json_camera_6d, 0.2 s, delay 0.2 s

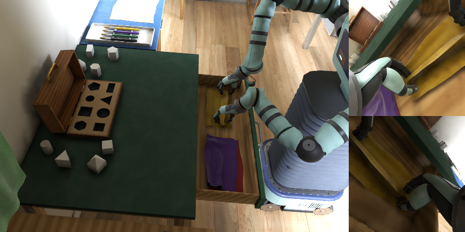R 253 -114 1419, 2 65 76, -99 -8 10, 31, tips 13 17 104, 17 61 105, 4 61 105. L 219 20 1304, -1 65 76, 99 11 -8, 31, tips 13 -18 104, 17 -61 106, 3 -61 105. Base. Camera 1728, 5 -65 -76
{"right": {"position": [0.253, -0.114, 1.419], "rotation": [-0.129, 0.754, -0.644, -0.991, -0.084, 0.100], "gripper": 0.031, "thumb": [0.013, 0.017, 0.104], "index": [0.017, 0.061, 0.105], "middle": [0.004, 0.061, 0.105]}, "left": {"position": [0.219, 0.020, 1.304], "rotation": [0.133, -0.751, 0.647, 0.991, 0.110, -0.076], "gripper": 0.031, "thumb": [0.013, -0.018, 0.104], "index": [0.017, -0.061, 0.106], "middle": [0.003, -0.061, 0.105]}, "base": [0.000, 0.000, 0.000]}

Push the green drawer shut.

{"right": {"position": [0.254, -0.132, 1.398], "rotation": [-0.126, 0.754, -0.645, -0.992, -0.081, 0.099], "gripper": 0.030, "thumb": [0.013, 0.017, 0.104], "index": [0.018, 0.061, 0.105], "middle": [0.004, 0.061, 0.105]}, "left": {"position": [0.220, 0.002, 1.282], "rotation": [0.133, -0.751, 0.647, 0.991, 0.110, -0.076], "gripper": 0.031, "thumb": [0.013, -0.017, 0.104], "index": [0.017, -0.060, 0.106], "middle": [0.003, -0.061, 0.105]}, "base": [0.000, 0.000, 0.000]}
